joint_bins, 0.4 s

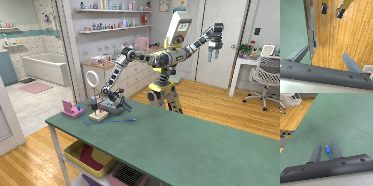R joints 14 114 -109 76 34 80 -156, 99 -590 901, 58 47 -66, 62 -78 -2, 32. L joints 132 3 -100 70 -48 98 -114, 402 -32 1198, 0 0 -100, 0 100 0, 110. Torso joints 401. Base. Camera 849 -1260 1485, -63 65 -42, 72 69 -2

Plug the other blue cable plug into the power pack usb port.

132 95 127 94 111 141 111 74 128 128 128 128 128 128 128 255 128 128 128 128
